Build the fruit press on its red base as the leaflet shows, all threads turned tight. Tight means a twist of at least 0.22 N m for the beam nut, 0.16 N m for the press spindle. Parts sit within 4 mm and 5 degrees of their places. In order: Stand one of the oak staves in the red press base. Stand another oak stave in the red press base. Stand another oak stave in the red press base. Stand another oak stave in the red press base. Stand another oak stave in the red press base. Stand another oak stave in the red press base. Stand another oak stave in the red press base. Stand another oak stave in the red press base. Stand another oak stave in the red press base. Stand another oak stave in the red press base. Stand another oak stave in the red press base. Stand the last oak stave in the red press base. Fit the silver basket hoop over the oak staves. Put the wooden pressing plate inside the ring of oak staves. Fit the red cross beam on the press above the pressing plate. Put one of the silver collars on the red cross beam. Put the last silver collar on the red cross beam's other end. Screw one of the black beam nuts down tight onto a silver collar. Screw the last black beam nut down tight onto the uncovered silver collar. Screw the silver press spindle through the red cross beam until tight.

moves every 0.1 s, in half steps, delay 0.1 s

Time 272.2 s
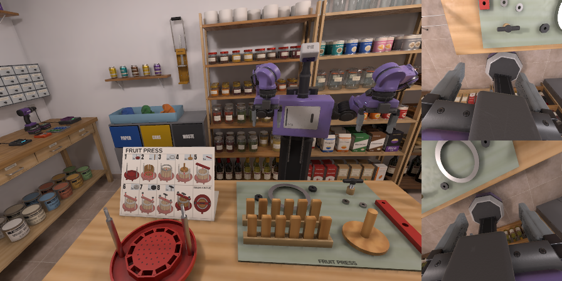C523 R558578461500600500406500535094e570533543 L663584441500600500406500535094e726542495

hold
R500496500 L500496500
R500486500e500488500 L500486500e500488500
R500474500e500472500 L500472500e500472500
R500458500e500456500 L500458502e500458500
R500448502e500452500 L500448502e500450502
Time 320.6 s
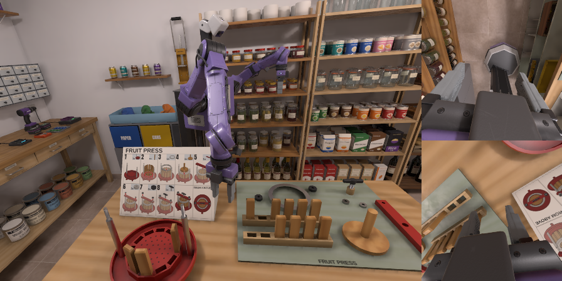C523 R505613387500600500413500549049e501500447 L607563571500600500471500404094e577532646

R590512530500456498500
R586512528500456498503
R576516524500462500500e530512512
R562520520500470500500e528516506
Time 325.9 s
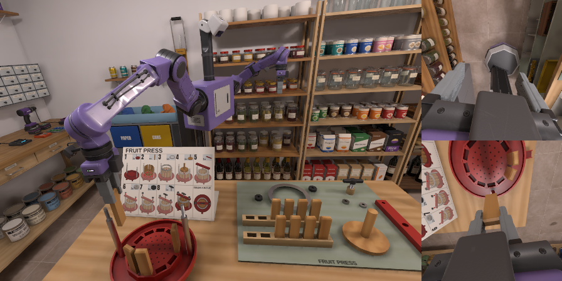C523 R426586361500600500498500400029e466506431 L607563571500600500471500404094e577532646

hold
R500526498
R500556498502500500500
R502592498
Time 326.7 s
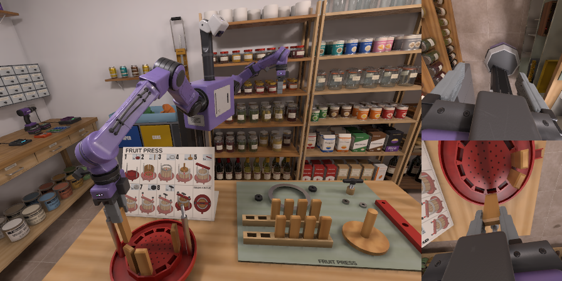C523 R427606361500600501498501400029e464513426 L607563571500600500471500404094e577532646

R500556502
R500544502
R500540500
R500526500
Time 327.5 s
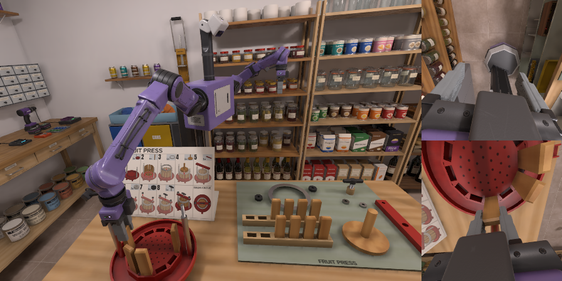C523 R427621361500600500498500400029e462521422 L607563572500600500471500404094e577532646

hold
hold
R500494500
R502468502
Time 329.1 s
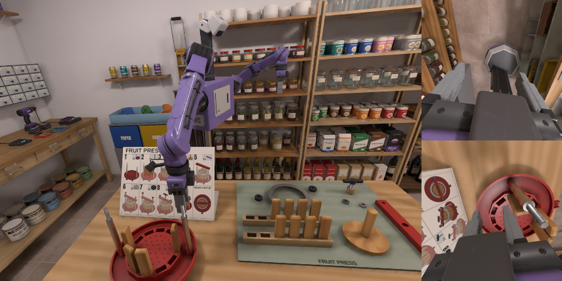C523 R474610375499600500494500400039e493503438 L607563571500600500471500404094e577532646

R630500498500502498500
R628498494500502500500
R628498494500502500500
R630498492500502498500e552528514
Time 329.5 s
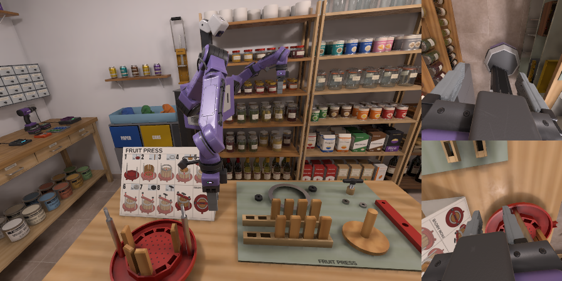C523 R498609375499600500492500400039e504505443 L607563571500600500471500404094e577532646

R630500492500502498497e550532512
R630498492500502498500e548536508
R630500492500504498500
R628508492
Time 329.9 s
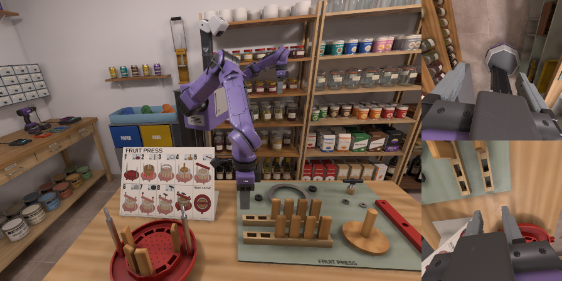C523 R523609374500600500491500400036e514511445 L607563571500600500471500404094e577532646

R622520492
R594540492500502500500
R562556494
R530546496
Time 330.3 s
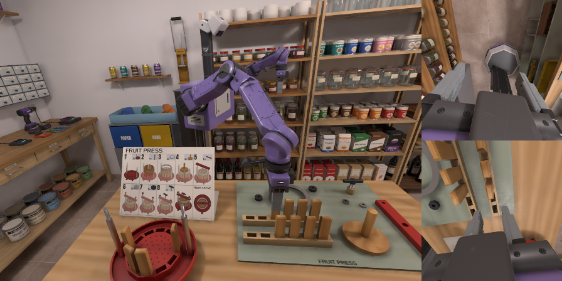C523 R545612373499600500489500401036e520521444 L607563572500600500471500404094e577532646

hold
hold
hold
hold
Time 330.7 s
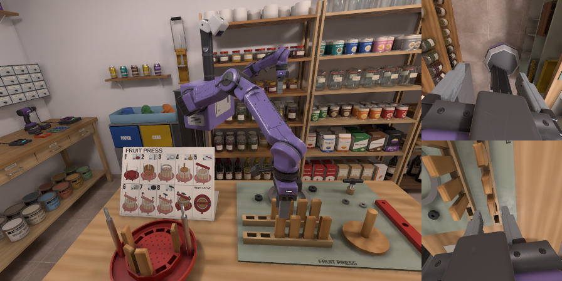C523 R549618372499600501488500401036e522526442 L607563571500600500471500404094e577532646

R500520500
R502540500498498498500e510522500
R500554500
R500550498
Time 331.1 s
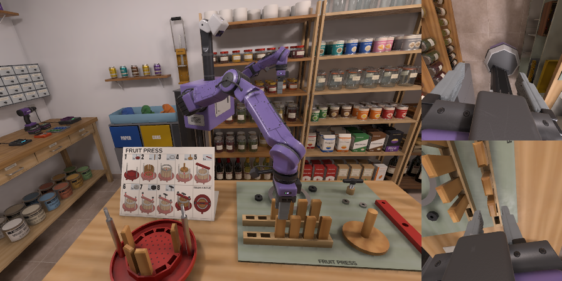C523 R549622373500600500489500401036e522527442 L607563572500600500471500404094e577532646

R500534500
R500518500
R500506500
hold
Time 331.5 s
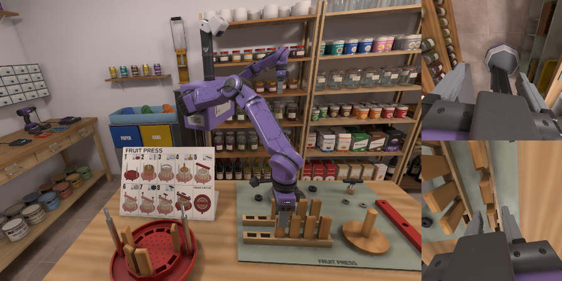C523 R549629372501600500489500401036e523532441 L607563571500600500471500404094e577532646

hold
R498500500500500500464
hold
hold
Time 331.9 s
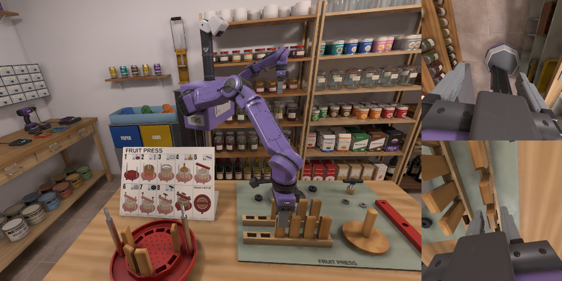C523 R549629372501600499489500401016e523532441 L607563571500600500471500404094e577532646

hold
R500484500
R500458500
R486436496500496500500
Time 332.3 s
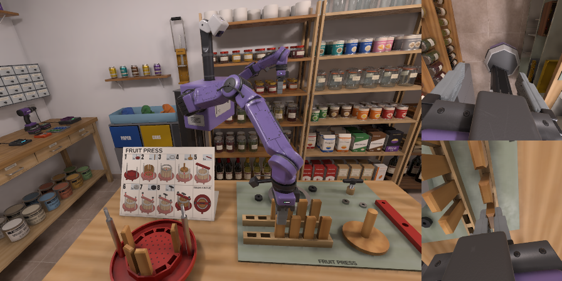C523 R549628372501600500489500401013e523531441 L607563571500600500471500404094e577532646

R458424488500490500500
R426428480500484502500
R406440474500480500500e462450494
R394452470502480500500
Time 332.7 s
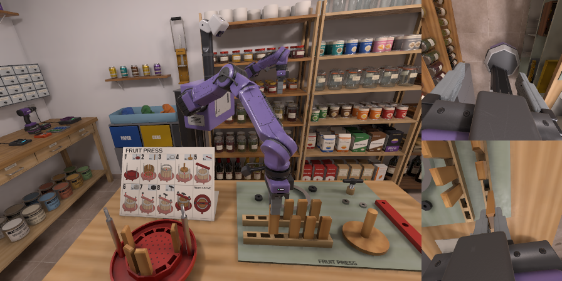C523 R540614370501600499496499400013e519522442 L607563572500600500471500404094e577532646

R392458468502480500500
R392460468500480502500
R392462470500480502500
R390462470500482502500
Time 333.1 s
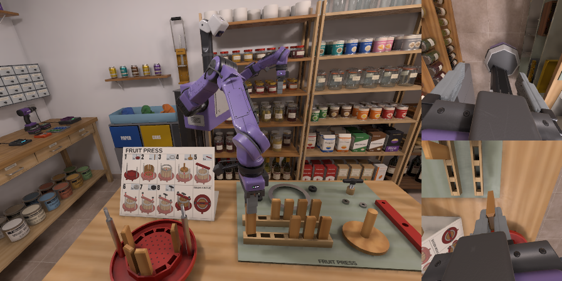C523 R520606364501600500510500400013e510514439 L607563571500600500471500404094e577532646

R390460470500482500500
R392460470500482500500e446482482
R392462468500480500500e446488482
R392462468500480502500
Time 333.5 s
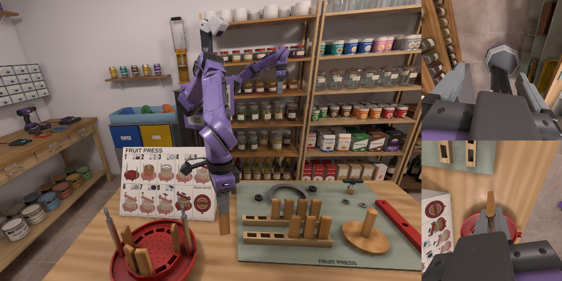C523 R500599358501600500522500402013e499510435 L607563571500600500471500404094e577532646

R392462470500480502500
R392460470498482502500
R390460470498482500500
R390462470500482500500
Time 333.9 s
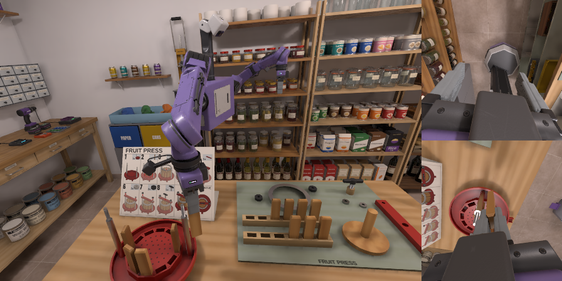C523 R479592352500600500534500406013e487508431 L607563571500600500471500404094e577532646

R390462468500480500500
R400472470500482502500
R416488476500486502500
R444500484500490502500
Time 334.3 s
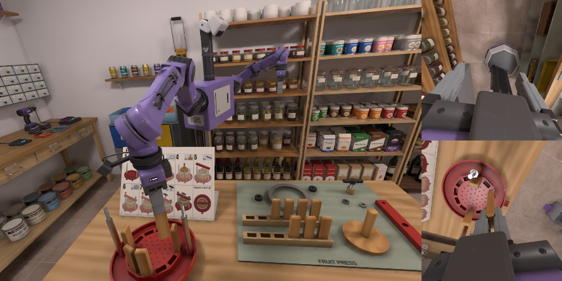C523 R460585346500600500545500411013e474511427 L607563571500600500471500404094e577532646

R472504492
hold
hold
R502498502
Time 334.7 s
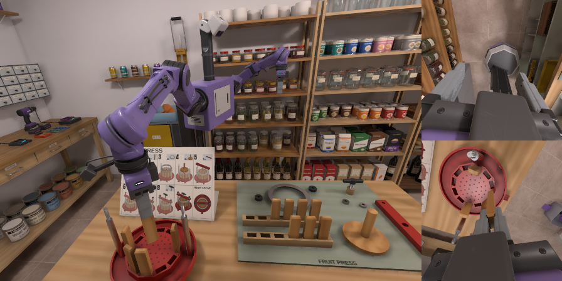C523 R454586344500600500548500412013e470514425 L607563571500600500471500404094e577532646

hold
hold
R500526498e508510494
R502556498498500498500e508518488
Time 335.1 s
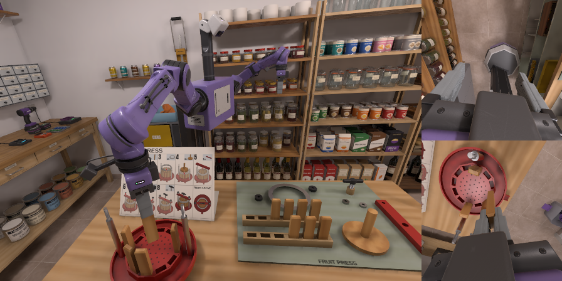C523 R454586344500600500548500412013e470513425 L607563571500600500471500404094e577532646

R500592498e506532482
R500610498e504540478
R498610500
R500596500
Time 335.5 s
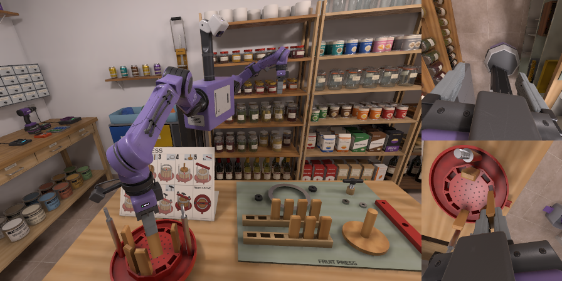C523 R455603344501600500548500412013e471519422 L607563571500600500471500404094e577532646

R500574500
R500554500
R500544502
R500540500
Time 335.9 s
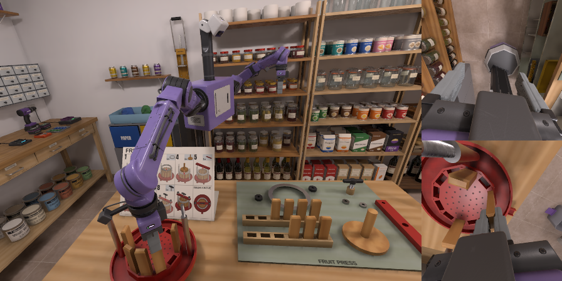C523 R454617344501600500548500412013e471526419 L607563571500600500471500404094e577532646

R500528500
hold
hold
R500502500500500500516
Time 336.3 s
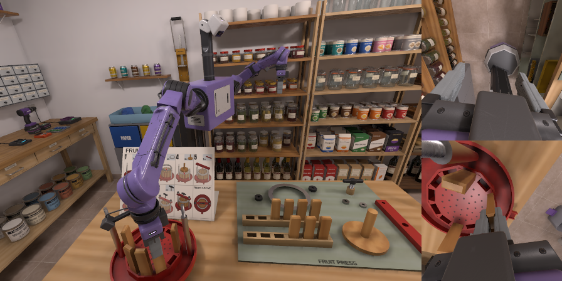C523 R454621344500600499548499412013e470529418 L607563572500600500471500404094e577532646

R500502500
hold
hold
R500494502
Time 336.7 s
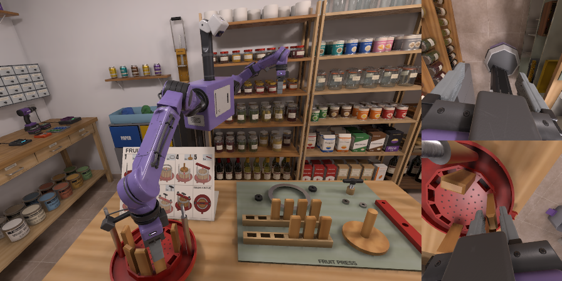C523 R454621344500600500548500412029e470529418 L607563571500600500471500404094e577532646

R500470502
R508446500500502500500
R544442498500510500500
R582458500500516500500
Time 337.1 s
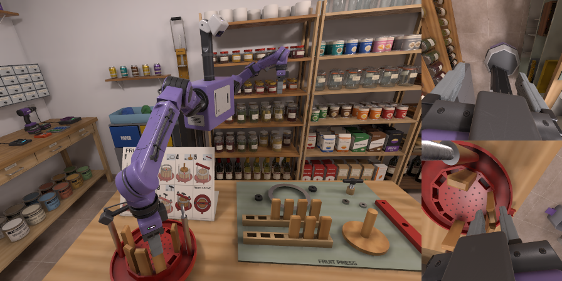C523 R455615344501600499548499412029e471526419 L607563571500600500471500404094e577532646

R612480504502520500500
R622496508502520500503e572492514
R622504520502520500500
R618508534500520500500
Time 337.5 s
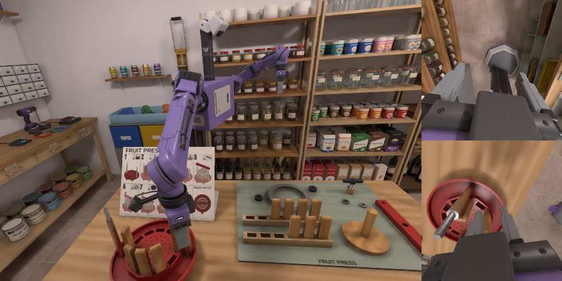C523 R476612345500600500536500407032e481522421 L607563571500600500471500404094e577532646

R614506548500520500500
R610504556500520500500
R610504562500518500500
R608506564500518500500e568478546
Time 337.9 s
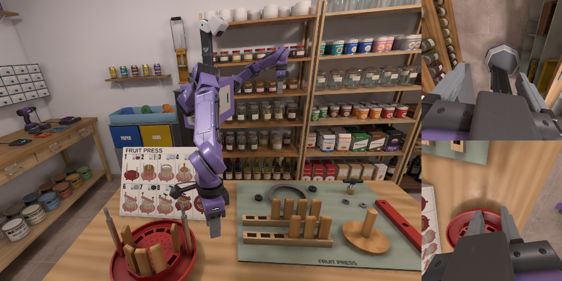C523 R497613354500600499523499403032e494518427 L607563571500600500471500404094e577532646

R606506568502518500500e566482550
R602506570502520500503e562486550
R600506572502520498500e558488552
R600506572500518498500
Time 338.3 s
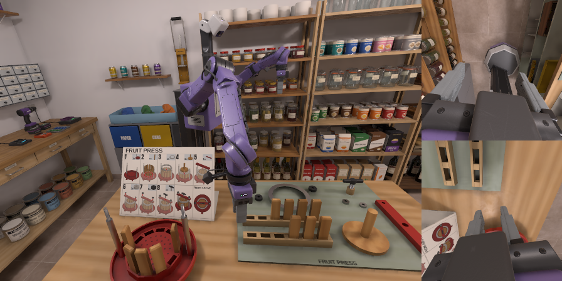C523 R517614367500600500511500401035e507514436 L607563571500600500471500404094e577532646

R600506572500518500500
R602506572500518500500
R600506572502518500500
R598508570502518498500e546508552
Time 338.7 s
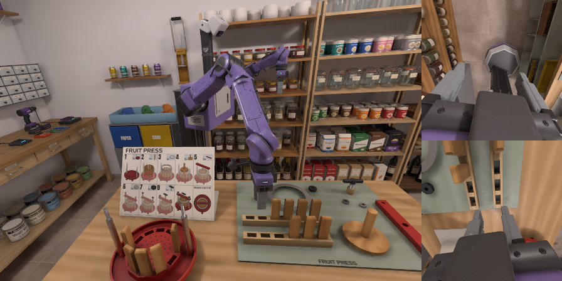C523 R536615381500600499499499400035e517513447 L607563571500600500471500404094e577532646

R584514562502516500500
R566520548500512500500
R538514528
R516508510
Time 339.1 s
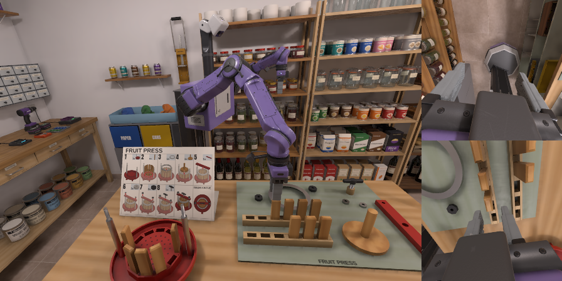C523 R550618392499600500489499401035e525515456 L607563572500600500471500404094e577532646

hold
hold
hold
R500516500
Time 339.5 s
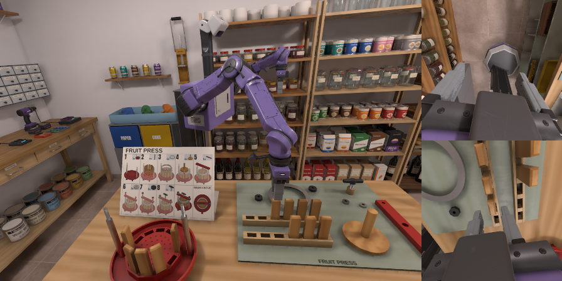C523 R551619392500600500489500401035e525515456 L607563571500600500471500404094e577532646

R498536500
R498550498502500500500
R498550498
R498536498
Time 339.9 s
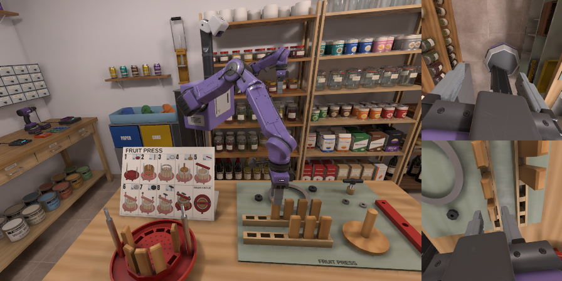C523 R551625392500600500489500401035e526518454 L607563572500600500471500404094e577532646

R498520500
hold
hold
R500500502
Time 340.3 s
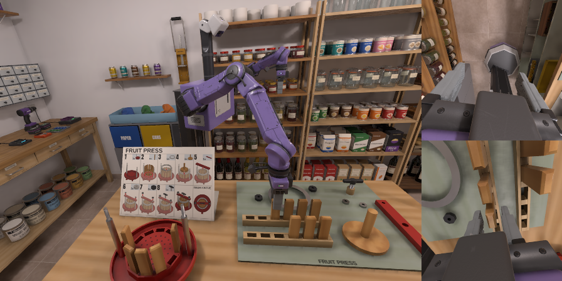C523 R551629392500600501489501401035e527521453 L607563571500600500471500404094e577532646

R500500500500500500465
hold
hold
R500500500
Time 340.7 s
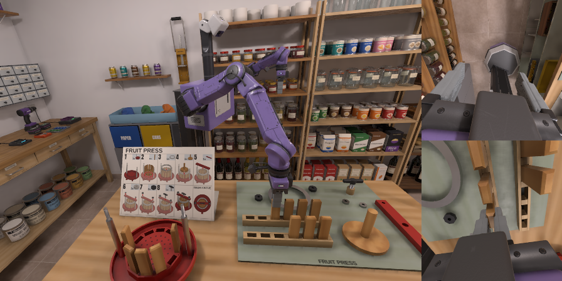C523 R551629392500600501489501401013e527521453 L607563571500600500471500404094e577532646

R500484500
R500454500
R482430496500506500500e486456522
R448420492500516500500e476446520
R414428486500522500500e466444514
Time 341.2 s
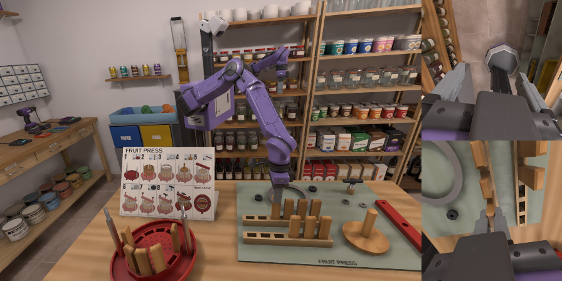C523 R550622392500600501488501401013e525517454 L607563571500600500471500404094e577532646

R394440482500524500500e458446506
R382452480500526500500e456454498
R380456478500526500500e456460496
R380458480502526502500e456464494
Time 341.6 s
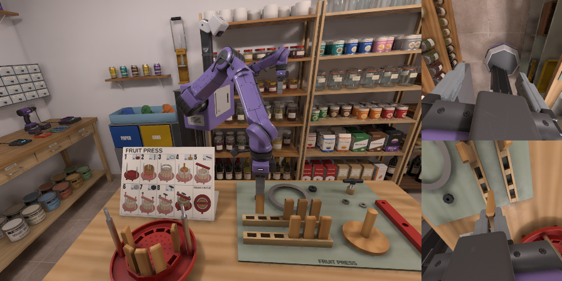C523 R533610389501600500473500404013e518507456 L607563572500600500471500404094e577532646

R380458482502524502500e458468490
R378458480500524502500e458472490
R378460480500524502500e456476488
R378460478500526502500e456480486
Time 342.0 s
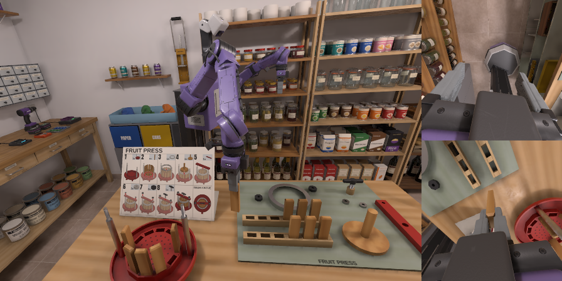C523 R510602385501600500458500409013e510500454 L607563571500600500471500404094e577532646

R380460478500526500500e456482484
R380460476500526500500
R380460474500524502500
R380462472500524502500
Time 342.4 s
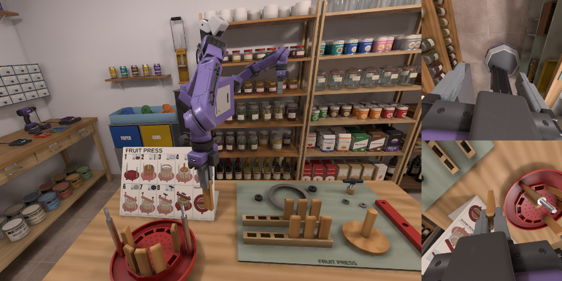C523 R488594381501600500444501417013e501496451 L607563571500600500471500404094e577532646

R380464470500526502500
R382466466500526500500
R382468460500526502500e448514460
R384472454500526502500e446522454
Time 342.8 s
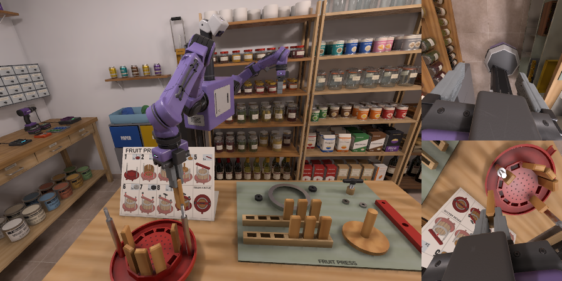C523 R465587375501600500431501428013e491496445 L607563572500600500471500404094e577532646

R386478446498526502500e442532448
R392486434498526500500e432540442
R398494424498524500500
R410506426500522502500
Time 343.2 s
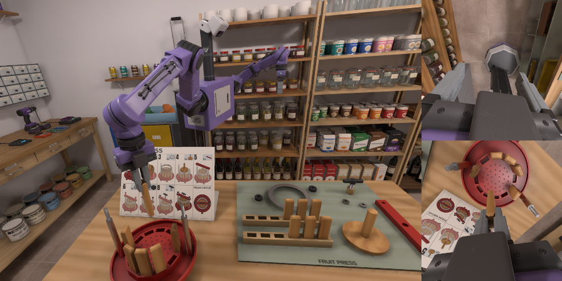C523 R444583365501600500420501440013e479501436 L607563572500600500471500404094e577532646

R428520436498518502500
R452522456498512500500
R478512478498506500500
hold
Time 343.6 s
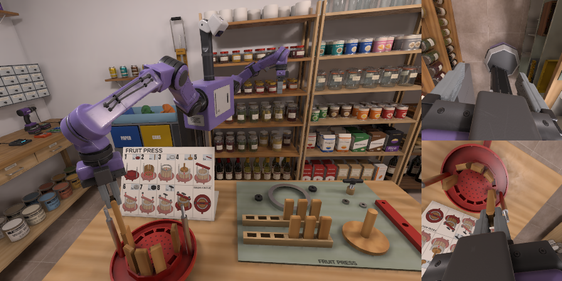C523 R429586353500600501413501451013e466512426 L607563571500600500471500404094e577532646

R502498500
hold
hold
R500528498500502500500
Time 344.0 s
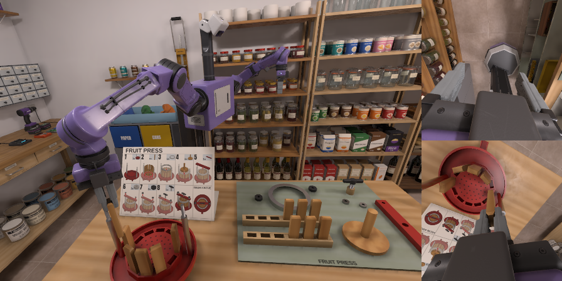C523 R429586352500600500413500451013e465514425 L607563572500600500471500404094e577532646

R502558498
R502590500
R502604500498500500500e504540478
R500606500
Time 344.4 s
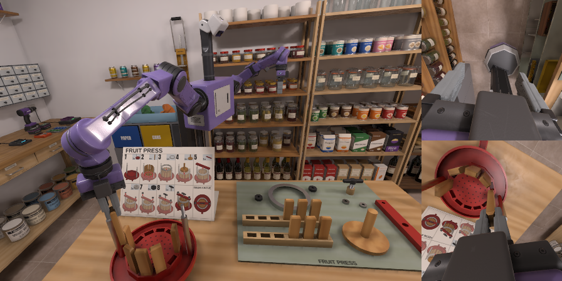C523 R429595352500600501412500452013e465517423 L607563571500600500471500404094e577532646

R500592500
R500570500
R500552502
R500542502
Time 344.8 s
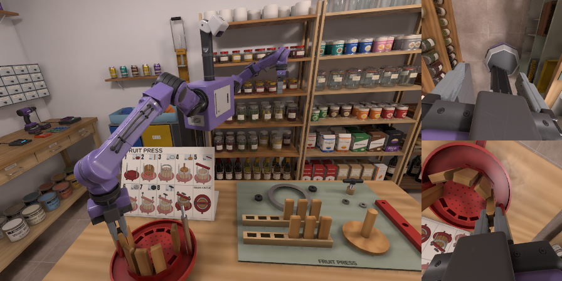C523 R429613352500600500412500452013e465524420 L607563571500600500471500404094e577532646

R502538500
R500526500
hold
R500502500
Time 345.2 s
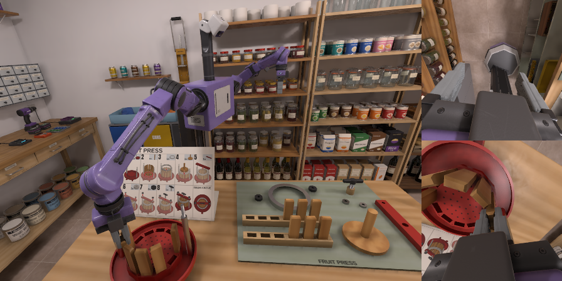C523 R429620352500600500412500452013e464528418 L607563571500600500471500404094e577532646

hold
hold
R500502500500500500516
hold
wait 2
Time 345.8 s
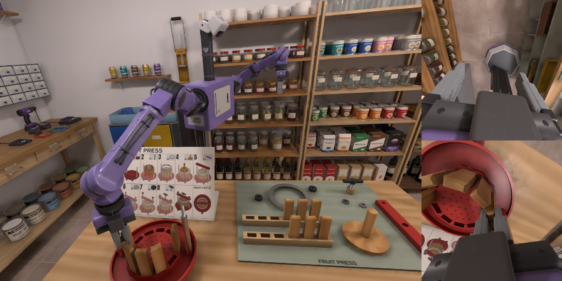C523 R429620352500600500412499452013e464528418 L607563572500600500471500404094e577532646

hold
hold
R500494500
R500470500
